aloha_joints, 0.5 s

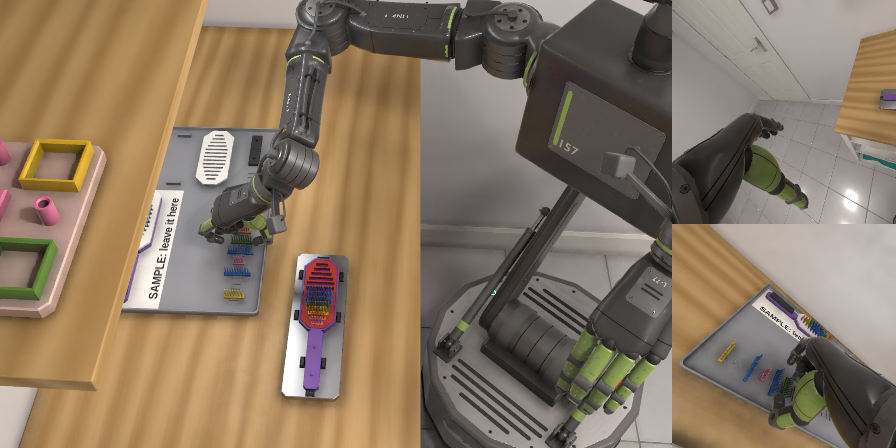R joints 79 65 -89 103 45 -82 93, 510 -398 29, 0 0 -100, 67 -75 0, 30, tips 16 15 107, 16 78 107, 6 43 74, -10 40 66, -21 39 59. L joints 117 48 -76 105 86 -98 56, 463 200 352, 0 0 -100, -100 0 0, 96, tips 15 12 123, 21 -106 124, 4 -106 125, -13 -107 122, -28 -104 102. Torso joints 341. Base. Camera 938 278 1087, -43 -44 -79, -70 71 -1
[2.045, 0.845, -1.321, 1.835, 1.493, -1.717, 0.971, 1.00, 0.015, 0.012, 0.123, 0.021, -0.106, 0.124, 0.004, -0.106, 0.125, -0.013, -0.107, 0.122, -0.028, -0.104, 0.102, 1.372, 1.130, -1.560, 1.806, 0.793, -1.427, 1.626, 0.32, 0.016, 0.015, 0.107, 0.016, 0.078, 0.107, 0.006, 0.043, 0.074, -0.010, 0.040, 0.066, -0.021, 0.039, 0.059, 0.341, 0.000, 0.000, 0.000]

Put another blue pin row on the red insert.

[2.045, 0.845, -1.321, 1.835, 1.493, -1.717, 0.971, 1.00, 0.015, 0.012, 0.123, 0.021, -0.106, 0.124, 0.004, -0.106, 0.125, -0.013, -0.107, 0.122, -0.028, -0.104, 0.102, 1.342, 1.123, -1.568, 1.792, 0.770, -1.396, 1.638, 0.32, 0.016, 0.015, 0.107, 0.016, 0.079, 0.107, 0.006, 0.043, 0.073, -0.010, 0.040, 0.066, -0.021, 0.039, 0.059, 0.341, 0.000, 0.000, 0.000]
